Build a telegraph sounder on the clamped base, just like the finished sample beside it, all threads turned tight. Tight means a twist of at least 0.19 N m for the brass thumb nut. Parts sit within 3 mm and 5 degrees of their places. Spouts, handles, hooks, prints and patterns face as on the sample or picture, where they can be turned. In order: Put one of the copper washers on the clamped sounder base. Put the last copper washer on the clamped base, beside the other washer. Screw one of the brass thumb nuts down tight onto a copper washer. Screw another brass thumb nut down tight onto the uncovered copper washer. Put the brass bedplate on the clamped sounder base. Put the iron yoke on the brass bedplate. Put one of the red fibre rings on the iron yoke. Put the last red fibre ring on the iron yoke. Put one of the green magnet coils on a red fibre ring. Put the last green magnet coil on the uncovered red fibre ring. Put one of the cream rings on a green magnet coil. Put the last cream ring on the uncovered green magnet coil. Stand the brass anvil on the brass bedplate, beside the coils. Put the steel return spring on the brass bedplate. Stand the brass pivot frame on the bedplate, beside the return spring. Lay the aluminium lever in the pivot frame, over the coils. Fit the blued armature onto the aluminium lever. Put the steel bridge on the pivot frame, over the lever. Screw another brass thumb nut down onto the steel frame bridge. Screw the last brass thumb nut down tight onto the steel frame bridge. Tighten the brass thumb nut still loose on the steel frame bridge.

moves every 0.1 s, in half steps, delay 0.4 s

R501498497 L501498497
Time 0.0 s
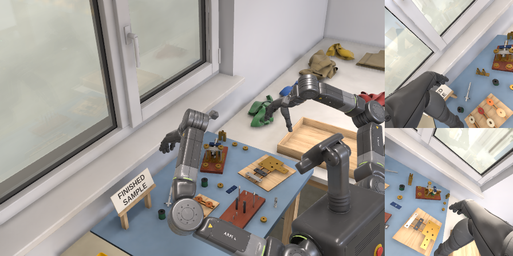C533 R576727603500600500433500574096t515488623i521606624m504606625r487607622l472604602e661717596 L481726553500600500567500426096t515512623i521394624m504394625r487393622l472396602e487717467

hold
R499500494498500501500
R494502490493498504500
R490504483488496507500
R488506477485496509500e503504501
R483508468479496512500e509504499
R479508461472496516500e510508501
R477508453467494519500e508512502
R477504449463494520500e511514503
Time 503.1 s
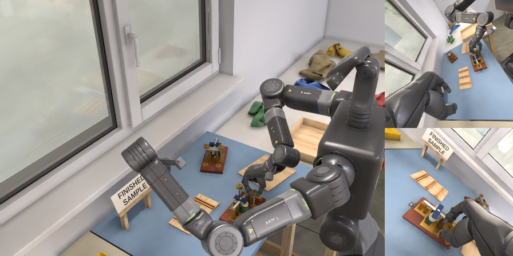C533 R547768549498600500417499556014t515529624i524554625m507561625r491540564l479539558e571700611 L471707488500600501475501403017t515476624i515431626m507457574r490460566l479460559e512708437

R515506510502524496500t499526490i497491496m499485494r499500497l500500498
R517506509i498493497l500500498
R517506509501506497500
Rr500501498l500501498
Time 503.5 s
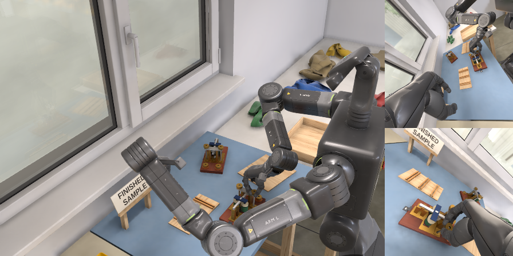C533 R546768548498600499428500569010t517531623i523550623m506561624r491540561l479540555e570702608 L471707488500600501475501403017t515476624i515431626m507457574r490460566l479460559e512708437

hold
Rt500519494i498495498m499487496r500501499
Rt500507498i499498499m500495499r500500501l500499501
Rt500499500i500501500m500501500r500499501
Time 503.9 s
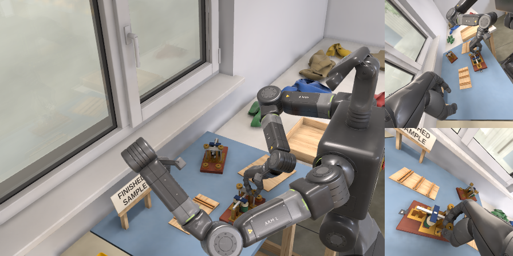C533 R546768548498600499434499575010t516531624i523549623m506562625r490540558l479540553e569704607 L471707488500600501475501403017t515476624i515431626m507457574r490460566l479460559e512708437

R515506510501500495500r500499501
R514506508502498496500t500499499i500501499m499502500
R514506508502498496500t500498500i500502500m499502501
R514504508501496497500t499495500i501508500m500506501r500500501l501500501
R512504509501496497500t499494501i500514501m500509502r500500502l500500503
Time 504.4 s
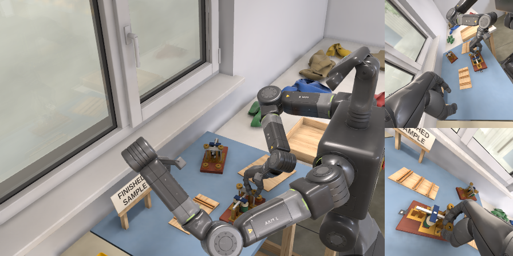C533 R547768549498600499434500575014t516529624i524551624m507563624r490540558l478540552e569704607 L471707488500600501475501403017t515476624i515431626m507457574r490460566l479460559e512708437

R511504507501496497500t499497501i500517501m500510502r500501505
R510504508i500517501m500510502r500500504
Rt500501500i498514501m500509502l501500502
Ri498510501m500508502r500500502
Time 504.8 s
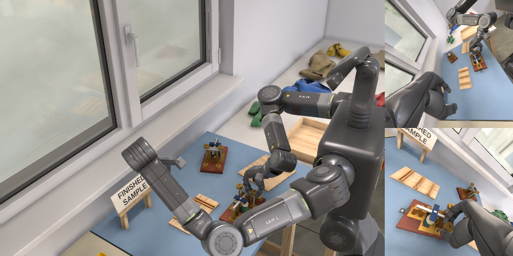C533 R547768549499600499431500573025t515524624i524561623m506567624r490539560l478540554e570703607 L471707488500600501475501403017t515476624i515431626m507457574r490460566l479460559e512708437

Rr500500502l500500502
Ri500504502m500506503r500500502l500500502
Ri500503502
Ri500502502r500501501l500500501
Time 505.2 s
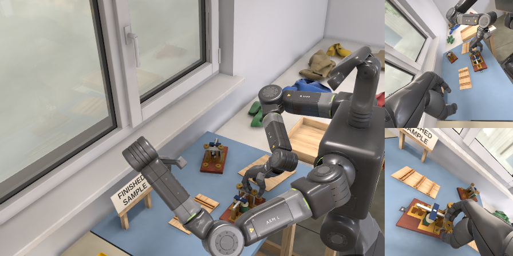C533 R548768549499600499431500572034t515524624i523574624m506572624r490539563l479540556e570703608 L471707488500600501475501403017t515476624i515431626m507457574r490460566l479460559e512708437

Ri501504501m500503502l500499501
R505508509502488496500t500501500i501501500m500501500
R509508511503474493500t500506499i501497499m500497499
R508508509501466495500t501511498i501494499m500495499r500500497l501501498
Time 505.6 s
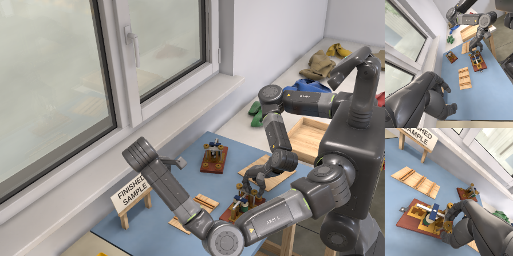C533 R548768549498600499431499572035t515524624i522573626m506573625r490540565l478540558e570703608 L471707488500600501475501403017t515476624i515431626m507457574r490460566l479460559e512708437

R509506507501460495500t501514496i500493499m500493498e514474527
R508506505502436496500t501512497m500496499r500500497l501501497e523458540
R508506505502408496500t499497501i501501501m500501501r500500503l500499502e543448561
R507504508501414497500i501499501m500499502l500499503e548454562
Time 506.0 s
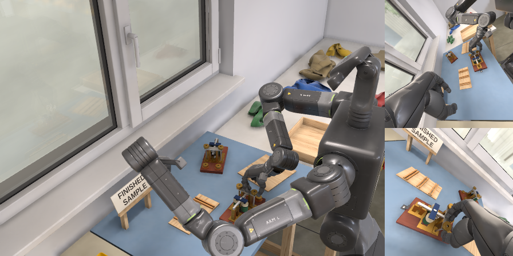C533 R548768550499600500421499561029t515527624i523572625m506570625r490540565l479539559e571701610 L471707488500600501475501403017t515476624i515431626m507457574r490460566l479460559e512708437

R505502509499440498500i501498501
R506502506499468498500i500496500m500499502
R508504502501488497500i500495500m501498502
R508504502i500495500m501498502
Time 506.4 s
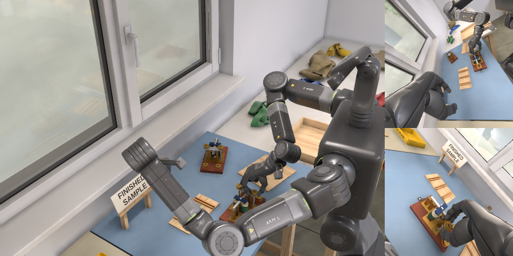C533 R548768550500600501401499513026t516526624i524569625m506565623r490540565l479539559e578691620 L471707488500600501475501403017t515476624i515431626m507457574r490460566l479460559e512707437

R508504502501502497500i500495500m500498501
R509504504501504497500i500495500m500500501
R511504503501506497500t500503500m500502501
R511504503501514497500t501513497i499496498m500497499r500500499l500500499
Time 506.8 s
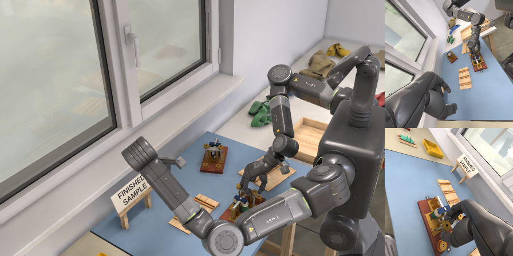C533 R548768550499600501400499499022t515525625i524563625m506560624r490540566l479539560e580689623 L471707488500600501475501403017t515476624i515431626m507457574r490460566l479460559e512708437

R511504503501522497500t502524493i498490496m500492497r500500497l500500497
R509504504501526497500t503532488i497485494m499487494l501500497
R509504504502526499500t504530489r500500497
R508504505502528499500t505530488i497484493m499486494r500500497l501501497e482516478
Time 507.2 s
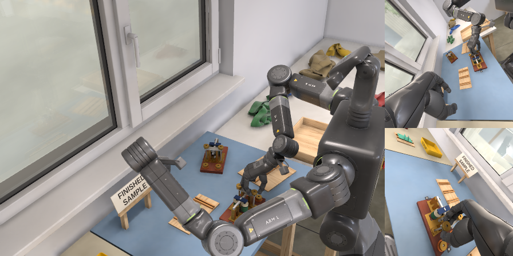C533 R548768550500600501400500506018t515527624i524561625m506560624r490540566l479539559e580690622 L471707488500600501475501403017t515476624i515431626m507457574r490460566l479460559e512708437

R508504505501530497500i497484494e482514478
R508504505501530497500r500500497l500500498e483514480
R508504505501528497500t508530488r499500497l500500498
R509504507501528497500
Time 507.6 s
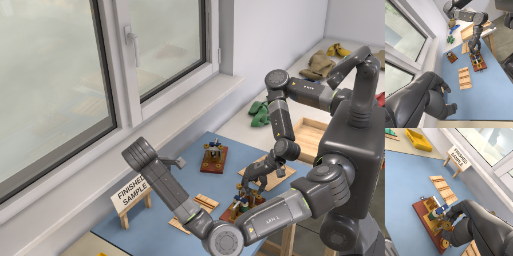C533 R548768550500600501403499522016t513529624i524560625m506559624r491540562l479539556e576693619 L471707488500600501475501403017t515476624i515431626m507457574r490460566l479460559e512708437

R510504506502528499500t511530488i497487494m499485494r500501498l500501498
R510504506502530499500
R511504507501530497500t513530488m500486494r500501498
R510504508501530497500
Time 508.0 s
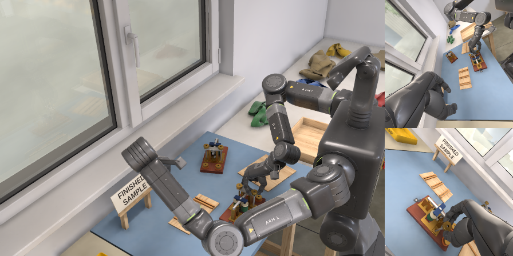C533 R548768550500600500409500541015t509529624i524558625m506560624r490540559l479540553e574696615 L471707488500600501475501403017t515476624i515431626m507457574r490460566l479460559e512708437

R510504508501530497500t516530489i496487495r499501499l500501499e490514483
R510504508502530496500
R510504508502530496500t519530488r500502499
R510504508502522496500
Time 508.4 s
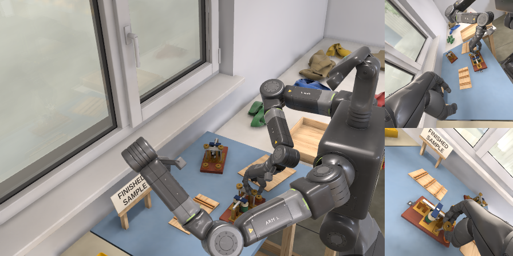C533 R548768549500600500418500557014t507530623i526557624m507561624r490541557l479541552e572700611 L471707488500600501475501403017t515476624i515431626m507457574r490460566l479460559e512708437

Rt521530488m498483494
hold
Rt522531487
Rt512527490i496490496m498485495
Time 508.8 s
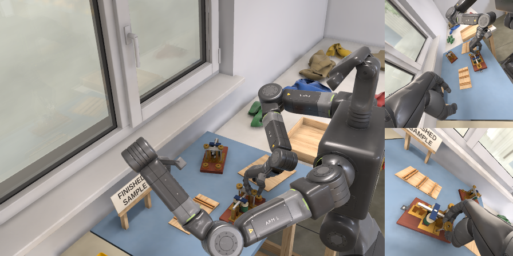C533 R547768549500600500429500571014t507530623i526556625m508562624r490543556l478542551e570703608 L471707488500600501475501403017t515476624i515431626m507457574r490460566l479460559e512708437

Rt494501500i499498499m500495498
Rt483481506i502504501m501503500
R520502509502500496500t484481505i502505501m501504500
R518504508t483481505i501504501m501504501
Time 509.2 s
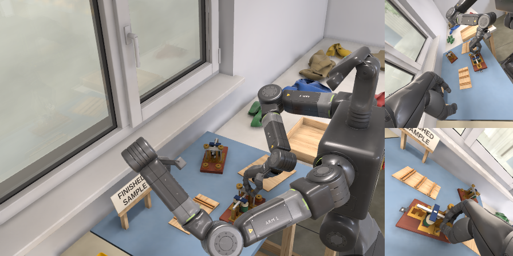C533 R546768549500600500430500571000t528548618i524552623m506559623r490543556l478542551e570703608 L471707488500600501475501403017t515476624i515431626m507457574r490460566l479460559e512708437

R518506508502498496500t484483504i501503501m500504501
R515504510503496498500t487489501i500506500m500505501
R513504511502486499500t494493500i501512500m500510502r500499502l501498503
R511504510502474496500t501497500i498513500m499511502r500498506l500498505
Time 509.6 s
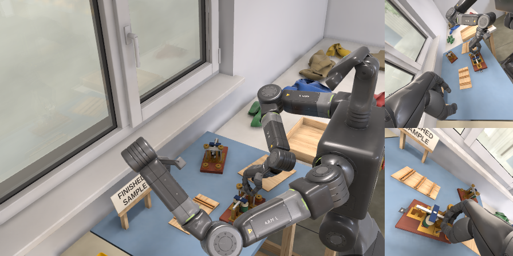C533 R547768549500600500430500571012t524534623i526557625m507563623r490543556l478542551e570703608 L471707488500600501475501403017t515476624i515431626m507457574r490460566l479460559e512708437

R509502511502470496500t503500500i498513500m499512502r500499504l500499504
R507502512503468498500i497509500m499511503r500497504l500500502
R504504511502450499500t502501500i496506500m500510503r500498504l500500502e519464533
R505504509501426497500t501502501i496504501m500506503r500499505l501499504
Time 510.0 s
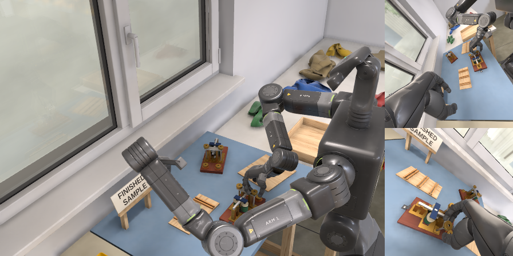C533 R548768549500600500421500561032t512522624i526569625m506569623r490541560l478540555e571701610 L471707488500600501475501403017t515476624i515431626m507457574r490460566l479460559e512708437

R507504508501430497500t501505500i499498501m501500502
R508504505502452499500t501505500m501498502r500501502
R507504500501476497500t501505500i501496500m501498501
Rt500499500i501495500m500497501
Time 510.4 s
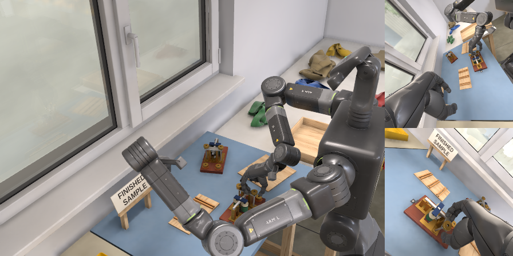C533 R548768550500600501405500531036t514523624i523577625m506572624r490539564l478539557e575694617 L471707489500600501475501403017t515476624i515431626m507457574r490460566l479460559e512708437

Ri501495500
R508504502499502498500i500495500m500498502
R509504504499504498500i500495500m500498501
R509504504501506497500i500495500m501497501
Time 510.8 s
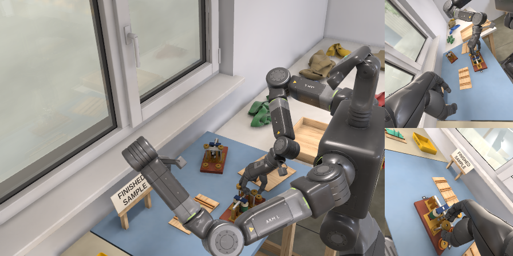C533 R548768550500600501400500510029t514527625i523572625m506569624r490540566l479539559e579691621 L471707489500600501475501403017t515476624i515431626m507457574r490460566l479460559e512708437

R509506504501512497500i500495500m500497501
R509506504501518497500i500495500m500497501e487506487
R511506503501522497500i500495500m500496501
R511506503501524497500i500494500
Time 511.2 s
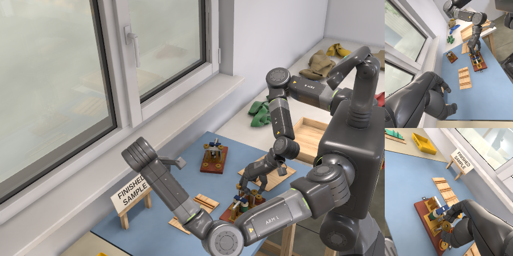C533 R548768550499600501401499512026t514525624i524565626m506566624r490540566l479539559e578692621 L471707488500600501475501403017t515476624i515431626m507457574r490460566l479460559e512708437

R512506505501526497500m500495500
R512508505500526496500i500498500m500494500
R513508506500526496500
R513508506501524495500
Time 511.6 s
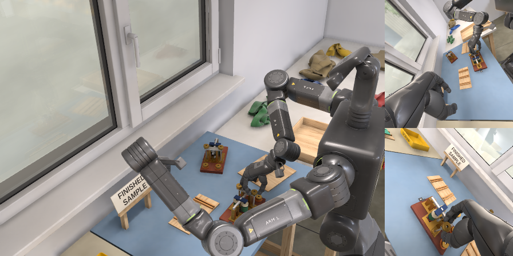C533 R547768550499600501403499525023t514524625i524559626m507565626r490540566l479539559e576693618 L471707488500600501475501403017t515476624i515431626m507457574r490460566l479460559e512708437

R513510506501524495500m499492499
R514510508501526495500
R516510507500526496500
R517510509501526495500t502513498i499494498m498492497r500500499l500500499e490516483
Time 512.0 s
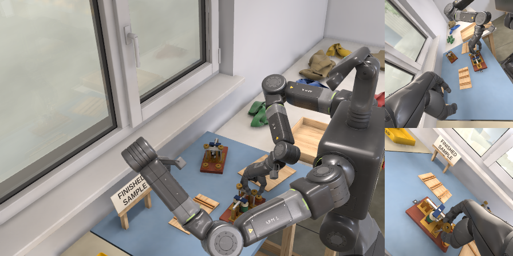C533 R547768549499600500409499542023t514524625i524558626m508565626r490540566l479539559e574697615 L471707488500600501475501403017t515476624i515431626m507457574r490460566l479460559e512708437

R517510509501526495500t503524494i498488496m497486494r500500497l500500498e490514483
R514508508501526497500t504532488i497484493m498485492l501500497
R513508506502524496500t502530488i496484493m499487493r500500497
R511508507502524496500t502531488i495483493m499485493r500500497l501501497
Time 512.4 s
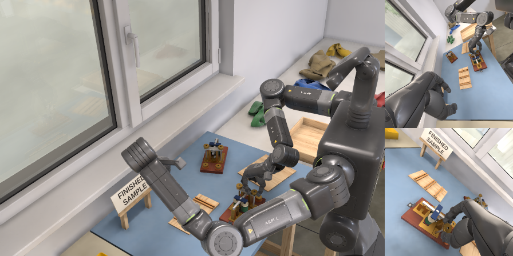C533 R547768549499600500418499557019t515525624i524556625m508562626r490540566l479539559e572699612 L471707488500600501475501403017t515476624i515431626m507457574r490460566l479460559e512708437

R511508507502516496500t502530488i495484493r500500497
Rr500500497l500500498
Rt505530488r500500497l500500498
hold
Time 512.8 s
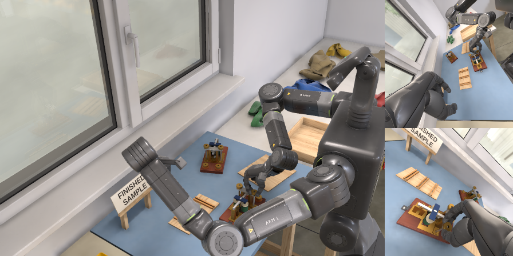C533 R547768549499600500428499570014t514529624i524554625m507561625r491540562l480539556e570703608 L471707488500600501475501403017t515476624i515431626m507457574r490460566l479460559e512708437

Rt504526491i496487495m498487495l500500499
Rt502511497i498495498m499494498
Rt500499500i500501500m501500500r500500501l500500501
R515508510501498495500t500499500m501501500
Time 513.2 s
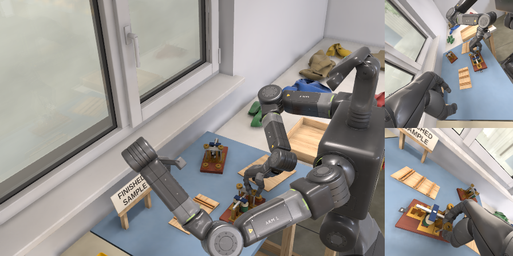C533 R547768549499600500430499572014t513528624i524554625m507561625r491540559l479539553e570703608 L471707488500600501475501403017t515476624i515431626m507457574r490460566l479460559e512708437

R514508508t500499500i500502500m500502500
R514508508502498496500t500499500i500502500m500503500
R513508506502496496500t500496500i500505500m500505500
R512506509502486496500t501494500i499513500m499509500r500500502l500500502
R511506507501474497500t501497500i499516500m499509501l500500503
R510506508501468497500t501501500i499517501m499508501l500500503
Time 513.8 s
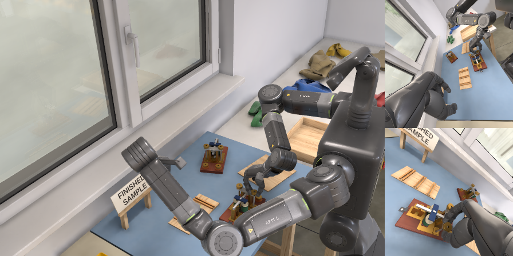C533 R547768549500600500430500571019t513526624i525556625m508563625r491540560l479540554e570703608 L471707488500600501475501403017t515476624i515431626m507457574r490460566l479460559e512708437

R509504507501468497500i499514501m499507501r499500502l500500503e510478517
R506506506503450498500t501502500i499511501m499506502e517464532
R505506504501426497500t501503500m499503501r500500504l500500502e533454548
R505506504501428497500t501505500i501500501m500498501
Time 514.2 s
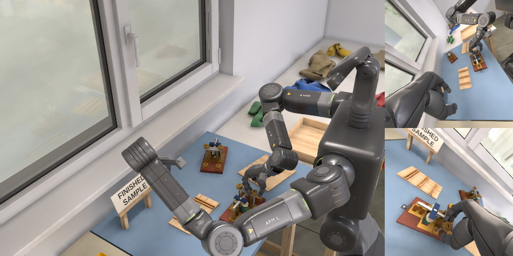C533 R548768550500600500419500559032t514522624i523568624m507570624r491540562l479539556e572701611 L471707489500600501475501403017t515476624i515431626m507457574r490460566l479460559e512708437

R508504505501450497500t500505500m501498501
R508504502501474497500t500504500m501498502
Rt500499500i501496500m501498501
R508504502501500497500t500498500i501496501m500498502
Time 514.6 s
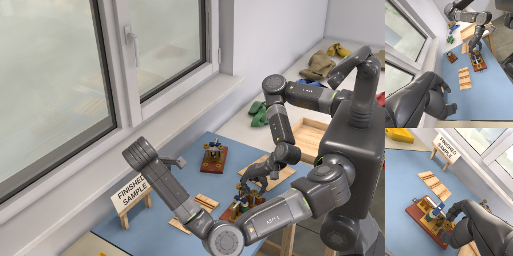C533 R548768550500600501403500526035t515525624i522578625m505571624r490540565l478539559e577693619 L471707488500600501475501403017t515476624i515431626m507457574r490460566l479460559e512708437

Ri500496500m500498501
R509504504499504498500i500495500m500497501
R509506504499506498500i500494500m500497501
R509506504501512497500i500495500m500497501
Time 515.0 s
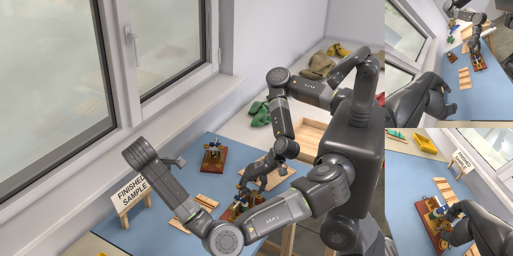C533 R548768550500600501400499509029t515526625i524572625m506567624r490540566l478539559e578691621 L471707488500600501475501403017t515476624i515431626m507457574r490460566l479460559e512708437

R509506504501518497500i500494500m500497501
R509506504501524497500i500494500m500496501
R510506506501524497500i500494500
R512506505500524496500i500495500m500495500
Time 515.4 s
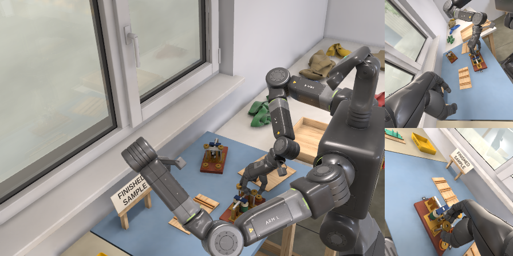C533 R548768550499600501401499514025t515525625i524565626m506564625r490540566l478539559e578692620 L471707488500600501475501403017t515476624i515431626m507457574r490460566l479460559e512708437

R513508506501526495500m500494500e485512483
R513508506501526495500
R513508506502524496500m499493499
R516510507501524497500t501505499i499497499m499496498
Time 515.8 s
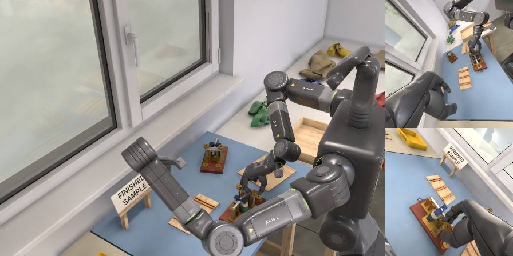C533 R547768550499600501404499528023t515524625i524559626m507564626r490540566l478539559e576695618 L471707488500600501475501403017t515476624i515431626m507457574r490460566l479460559e512708437

R516510507500526496500t502518496i498492497m498490496r500501498l501500499
R517510509501526495500t503528491i497487495m498485494r500500497l501500497
R511506507502526496500t503531488i496482492m499487494
R512506509502526496500t502529489r500500497l500500497
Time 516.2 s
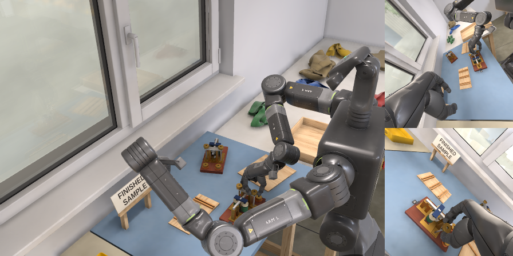C533 R547768549499600501410499543022t515523625i524557626m508564627r490540566l478539559e573697614 L471707488500600501475501403017t515476624i515431626m507457574r490460566l479460559e512708437

R512506509502524496500t503529489i496482492m499486494r500500497e491512485
R513506511502524496500l500500498e491510485
R513506511502524496500r499500497l501501498
R513506511502518496500
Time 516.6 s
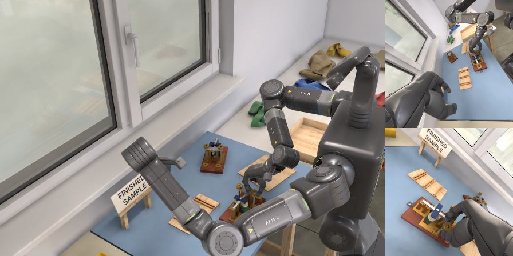C533 R547768549499600500420499560015t514529624i524556625m506561624r491540562l479539556e571701611 L471707488500600501475501403017t515476624i515431626m507457574r490460566l479460559e512708437

Ri496485493r500501497l500501498
hold
Rt508530488l500501498
Rt507526491i496487494m500488495r500501499
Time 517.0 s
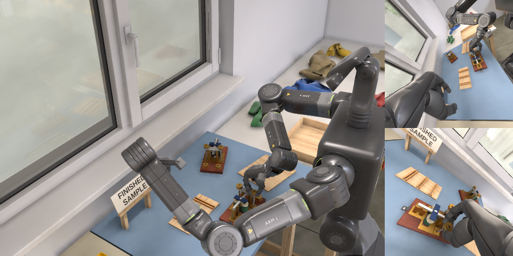C533 R547768549499600500429499571014t512529624i524554625m506561624r490540559l479540554e570703608 L471707488500600501475501403017t515476624i515431626m507457574r490460566l479460559e512708437

Rt502511497i498495498m500495498l499500500
Rt499500500i500501500m499500500r500500501l500499501
R513506511502500496500t499499500m499501500r500499501
Rt500498500i500502500m500501500
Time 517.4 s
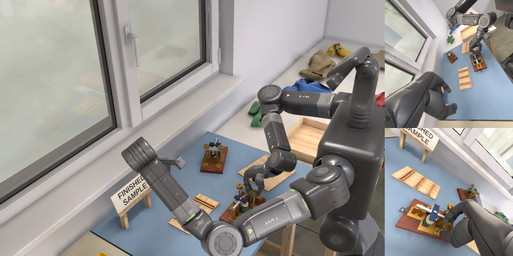C533 R547768549499600500430500572014t512529624i524554625m506561624r491541557l479541552e570703608 L471707488500600501475501403017t515476624i515431626m507457574r490460566l479460559e512708437

R513504511501498497500t500498500i500502500m500502501
Rt500496500i500505500m500505501
R513504511502496496500t502496500i499513500m500509501r500500503l501499504
Rt503499500i499516500m501511502r500499504l500499503
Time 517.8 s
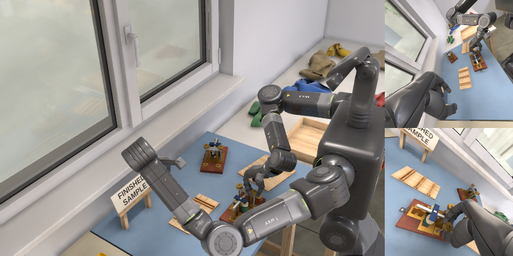C533 R547768549500600500430500571017t512526624i525555625m506563624r491541558l478540552e570703608 L471707488500600501475501403017t515476624i515431626m507457574r490460566l479460559e512708437

Ri499517500m501511502
R509502515503500498500i499515501m501510503r500500502l500500502
R507504516t501501500i497512501m501509503r500500502
Ri496509501
